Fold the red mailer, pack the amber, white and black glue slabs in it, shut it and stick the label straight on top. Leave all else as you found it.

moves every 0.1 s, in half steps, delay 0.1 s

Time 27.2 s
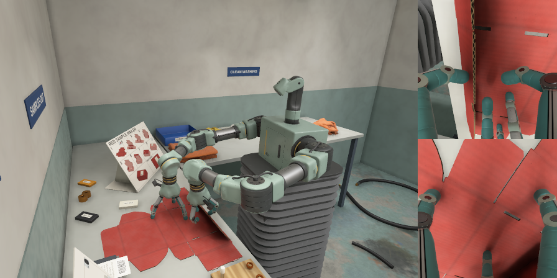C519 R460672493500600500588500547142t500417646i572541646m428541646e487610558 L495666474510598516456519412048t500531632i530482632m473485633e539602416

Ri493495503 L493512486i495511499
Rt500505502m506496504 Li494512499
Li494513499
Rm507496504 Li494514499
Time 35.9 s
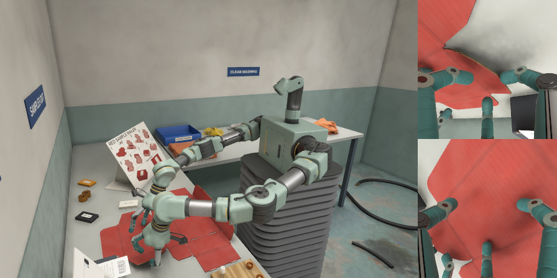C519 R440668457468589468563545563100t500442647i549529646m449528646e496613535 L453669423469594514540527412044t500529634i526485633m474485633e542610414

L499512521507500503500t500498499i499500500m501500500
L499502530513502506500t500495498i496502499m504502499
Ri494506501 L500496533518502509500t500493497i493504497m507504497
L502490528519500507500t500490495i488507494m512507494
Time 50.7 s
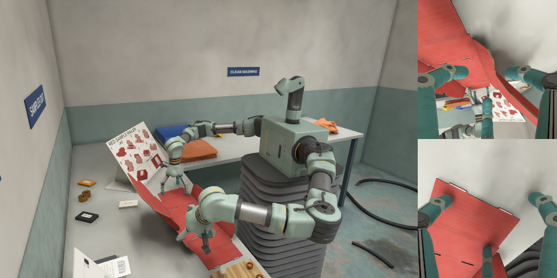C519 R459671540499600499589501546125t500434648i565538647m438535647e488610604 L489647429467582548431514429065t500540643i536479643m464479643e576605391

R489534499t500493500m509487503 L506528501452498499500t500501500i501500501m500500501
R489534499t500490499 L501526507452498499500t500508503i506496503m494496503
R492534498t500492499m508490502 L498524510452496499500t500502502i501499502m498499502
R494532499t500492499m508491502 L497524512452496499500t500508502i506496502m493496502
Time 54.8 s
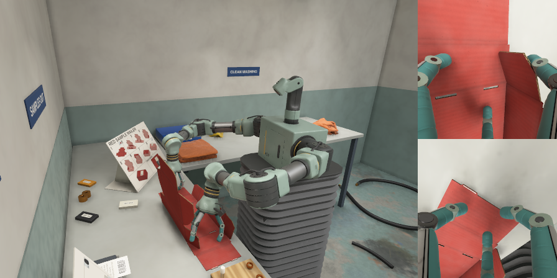C519 R457667540502600493584502553056t500456647i528516646m472516646e488608606 L497668451478591464455458421121t500570646i560468646m442467647e542595412

R477486469461482493500t500496500i509505499m491505499
R473490463461482493500 Lt500495500i498493500
R468492456461482493500t500506500i499499500
R465494448461482493500t500510500i493496500m506496500 Li498492500m498498500
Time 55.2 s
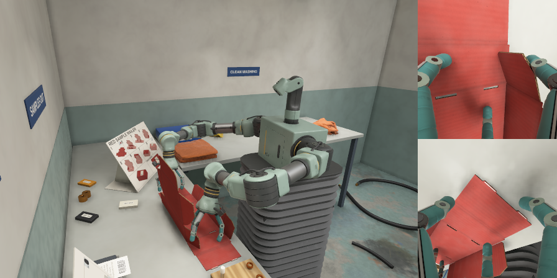C519 R454664535508596472578511561107t500438647i553530647m447531647e490611608 L497668451479591464455458421120t500569647i560468647m441467647e542595413

R469496454467484495500t500501500i499500500m500500499 Lt500497501
R480498468t500506500i492496500m508495500 Lm498497500
R491498487489496499500t500497500i501501500m500501500 Li497491500
Rt500502500i494497500m507496500 Lm497497500
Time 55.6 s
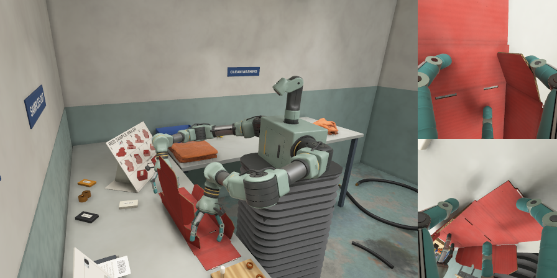C519 R448664527515588456573521565098t500443647i549529647m450529647e489615604 L497668451479591464455458421120t500568646i560468647m441466647e542595412

Rt500497500i503502500m498501500 Li497491500
Rm498501500 Lt500498501i497491500
Li497490500
hold
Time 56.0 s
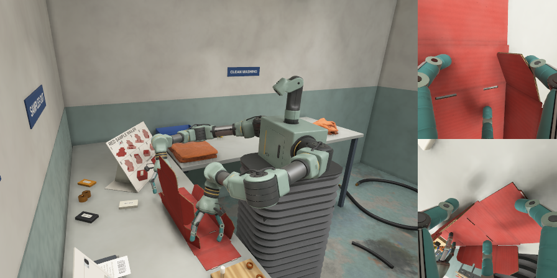C519 R448664527515588454573522565096t500443647i548528647m452528647e489615604 L497668450478591464454458422120t500568647i560467647m441466647e542595412

R502498496
R500498496
Li497490499
hold
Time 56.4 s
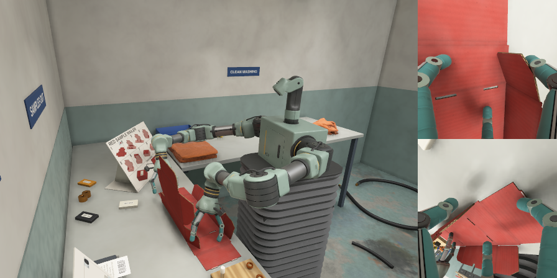C519 R448664526515588454573522565099t500443647i550529647m450529647e489615603 L497668450479591464454458422120t500568647i560467647m441466647e542595412

Li497489499
Lt500498500
Lm497497499
Rt500501500i499499500m501500500
R508498506500502500500
R517498515500506500500t500503500m502499500 Li497489500
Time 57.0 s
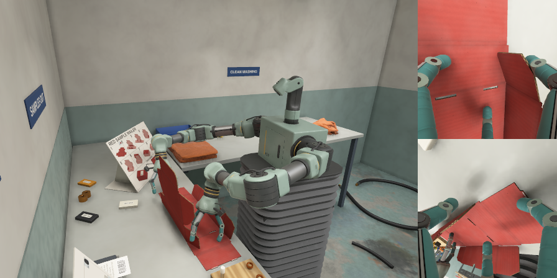C519 R448664526515588454573522565099t500443647i550529647m450529647e489615603 L497668450479591464454458422121t500568647i560466646m441466646e542595412

R521500508t500504500i496497500m504497500e508516515
R520502490t500501500i499499500m501499500 Lm497497500
R523506460501502498500t500503500i496498500m503498500 Li497488500
R528508436t500504500i492496500m508495500 Li497488499
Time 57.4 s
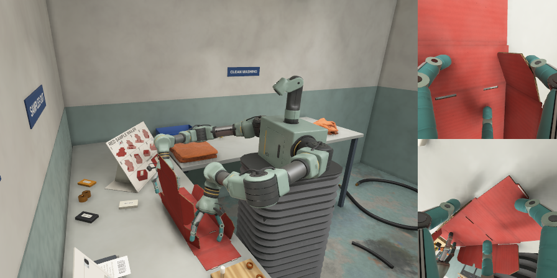C519 R451664526514588454575522563093t500446647i547527647m453527647e490617606 L497668450479591464454458422120t500568647i559467647m441466646e542595413

R537506447t500499500i499500500m501499500
R543502474t500503500i496498500m504498500
R546498502t500504500i497498500m502499500
R546496511t500506500m504498500 Lt500499501i497488499
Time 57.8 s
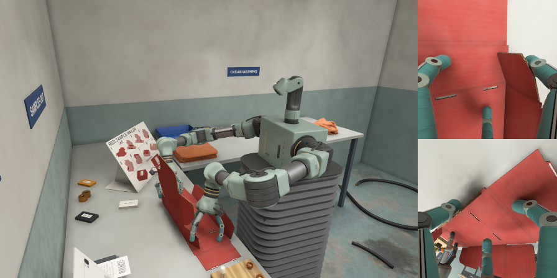C519 R457665519514588454575521563086t500448647i543525647m457525647e489619602 L497668450479591464454458422121t500568647i559466647m441466647e542595412

R545498508t500497500i496497500m504498500
R542498500t500505499i493496499m507496499
R540500490t500514498i483490496m517490496 Lt500499500
R539502483t500523496i476486493m524486493
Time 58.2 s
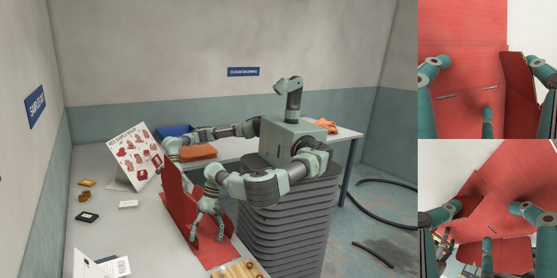C519 R464665520514588454575521563075t500450647i537521646m463522646e491620607 L497668450479591464454458422121t500568647i559466647m441466647e542595412

R538504476t500523495i476486491m524486491
R535504472499500502500t500525492i477487485m523487485
R531506468t500516493i487493487m513493487
R528506465498500504500t500493497i511506495m489506495
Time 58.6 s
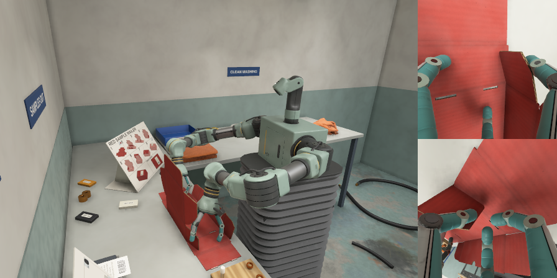C519 R469666516513588454575521563013t500478640i509505635m490506635e492622606 L497668450479591464454458422121t500568647i559466647m441466647e542595412

R524508463499502506500t500483492i521512501m479512501 Li497487499
R520508463499502511500t500483494i516509502m484509502 Lt500500499
R515506459501504516500t500488496i509506501m491505501
R513506455504504520500t500491501i503502500m497502500
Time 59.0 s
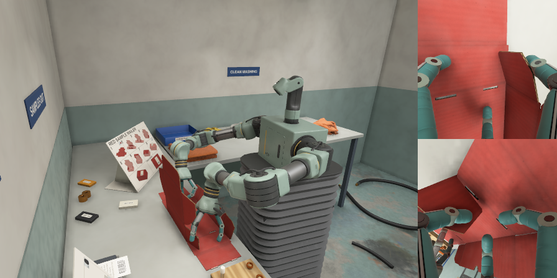C519 R473667510509588454575525562044t500466632i524514633m476514633e491624603 L497668450479591464454458422121t500569646i559466647m441466647e542595412

R508506442505506527500t500494503 Lt500499500m496496499
R501506428507506532500t500499502
R501504438505504527500t500503501 Lt500499501
R498500462t500505500
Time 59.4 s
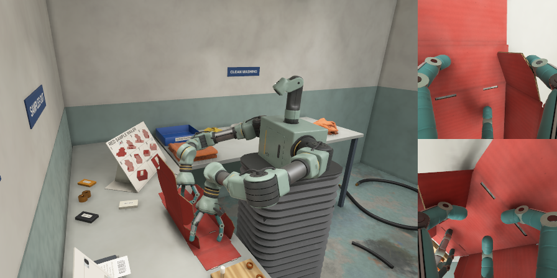C519 R474669500494590456572534560051t500460635i526515633m474515633e490625596 L497668450479591464454458422121t500569646i559466647m441466647e542595412

Rt500506500 Lt500498501
Rt500505500
Rt500505500
hold
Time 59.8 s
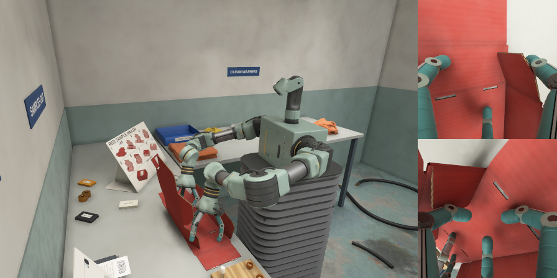C519 R473669497490590457571537560047t500467635i526515633m474515633e489625591 L497668450479591464454458422122t500569647i559465647m441466647e542595413

R503484508t500503500
R505462518
R506438534
R505424551 Lt500497501
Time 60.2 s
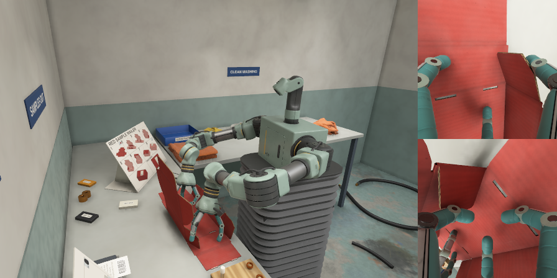C519 R474666499490590457571537560044t500471635i526515633m474515633e489623592 L497668450479591464454458422122t500569647i559465647m441466647e542595413

R502436579499500493500t500499500
R498462607499498484500t500499499
R496486629498496477500t500499498
R496498638496494476500 Lt500498500
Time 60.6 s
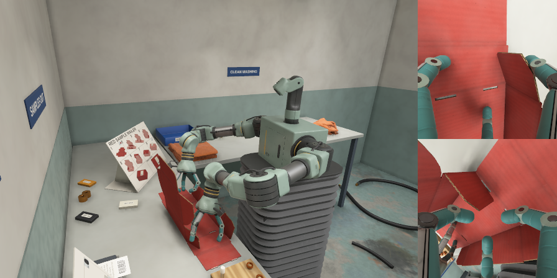C519 R474656512494590457573534560045t500470634i526515633m474515633e489617603 L497668450479591464454458422121t500568647i559465647m440465646e542595413

R508504637495494473500
R522510630496494471500 Li498489499
R546524604498494477500
R563542572
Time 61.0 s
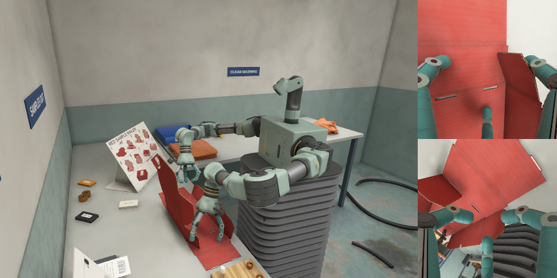C519 R476658535509588454575524562045t500470633i526515633m474515633e497616623 L497668450479591464454458422121t500568647i559465647m441466646e542595412

R559554521
R537556478 Lt500499500
R502542450
R471520440
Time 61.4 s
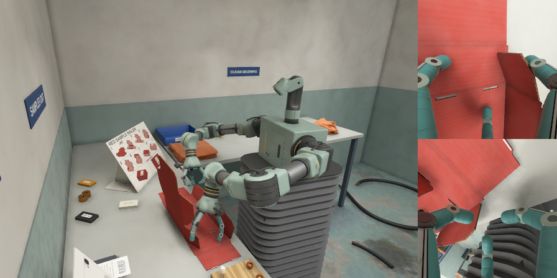C519 R484666538513588454575521563045t500470633i526515633m474515633e503620631 L497668450479591464454458422121t500568647i559466647m441466646e542595412

R452500444
R446488446
R451482441
R461484433
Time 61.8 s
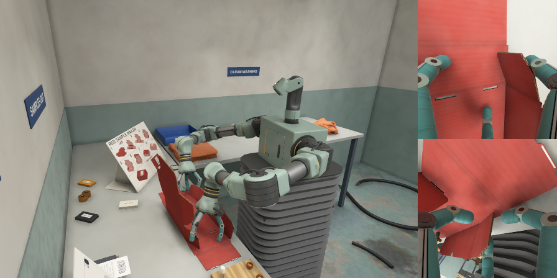C519 R477667529514588455575521563045t500470633i526515633m474516633e498622621 L497668450479591464454458422121t500568646i559466647m441466646e542595412

R478486425503500499500
R496490420506500501500m499498500
R516494421511500501500m498498500
R533496427516500503500m497497500
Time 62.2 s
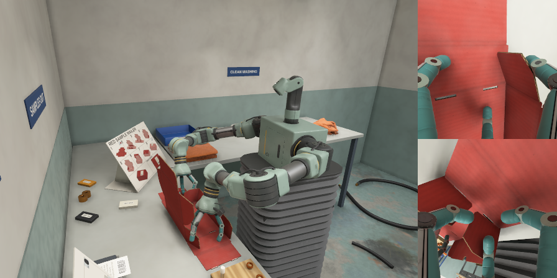C519 R473665517514589456575520564044t500470633i526515633m475517632e492621609 L497668450479591464454458422121t500568646i559466647m441466646e542595413

R534498447514500502500
R523498471
Rm498500501
Lt500499501
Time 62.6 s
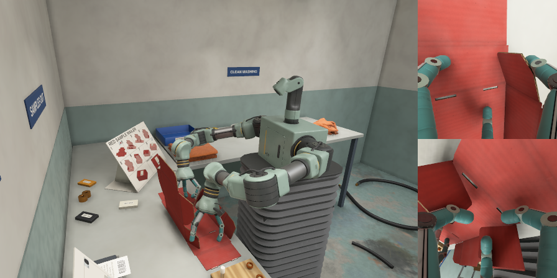C519 R477665509513592462574516565045t500470633i526515633m473514632e489620598 L497668450479591464454458422121t500568646i559465647m440466646e542595413

Rt500499500m499501501
hold
R497492501m499501500
R492474503m499501500
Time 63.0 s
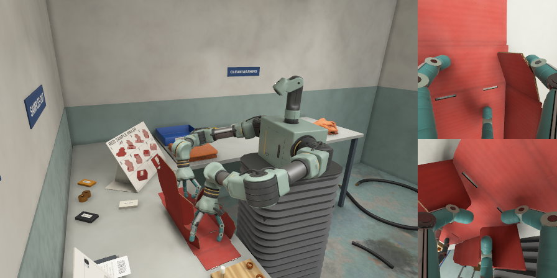C519 R477665509513592463574516565045t500469633i526515633m473514633e488620598 L497668450479591464454458422122t500569647i559465647m440466646e542595413

R481454507m500502500 Lt500498500m497497500
R470436512
R460436523502498501500
R459448540504490502500 Lt500498500
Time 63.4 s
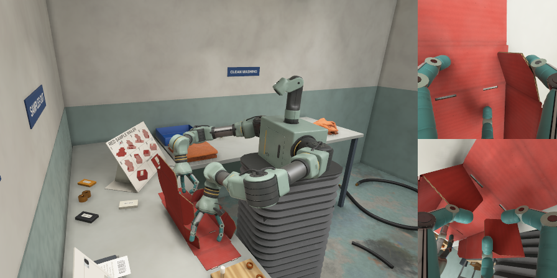C519 R474658510513592463574516565046t500469633i526515633m473516633e488616598 L497668450479591464454458422121t500569647i559465647m441466647e542595413

R466468557505480503500m500499500
R479486572508468506500t500501500 Li498490499
R487500578510462507500
R486508575510458507500
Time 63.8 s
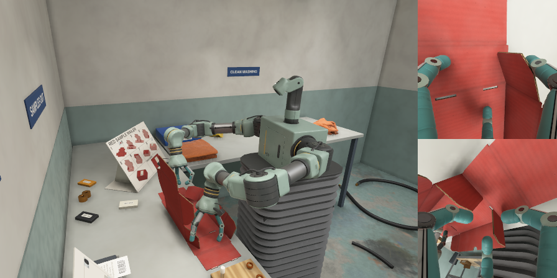C519 R469653520515593467565515574046t500469633i526515633m473515633e487608602 L497668450479591464454458422121t500568647i559466646m441466647e542595412

R480514570510458507500
R474522563509458509500 Lm497496499
R472532558511458510500
R472544553511456510500
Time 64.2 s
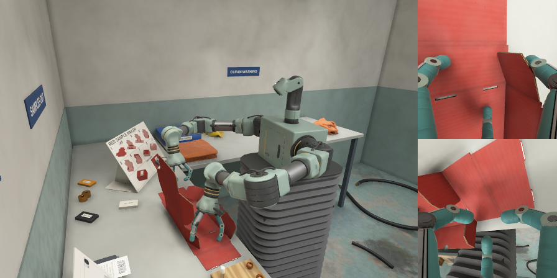C519 R465656531518596477545513588045t500470633i526515633m473515633e488604607 L497668450478591464454458422121t500568647i559466646m441466647e542595412

R473554551512456508500
R474562550512458508500
R478558542510462507500
R487538527
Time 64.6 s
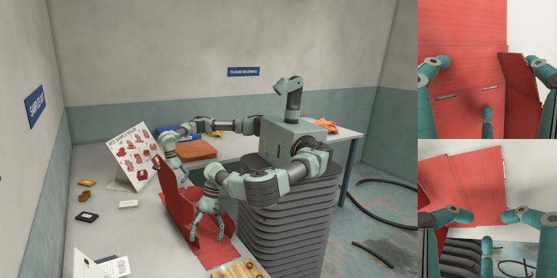C519 R461665540518598488521509597045t500470633i526515633m473515633e488604607 L497668450479591464454458422121t500568647i559466646m441466647e542595412

R494518513503488504500 Li498490500
hold
hold
hold
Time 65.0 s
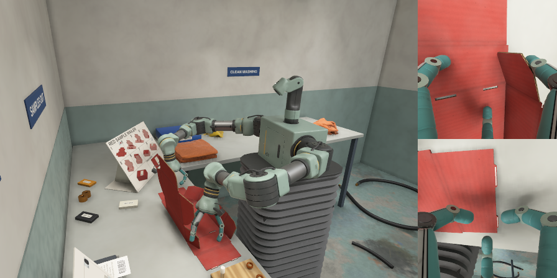C519 R459669543517598491513507599045t500470633i526515633m473515633e488605607 L497668450479591464454458422121t500568647i559466647m441466647e542595412

R499514502 L504518502
R498530504 L503520504
R499536502500498500500 L503522504
R501528498 L500524504
R504514491 L501524503
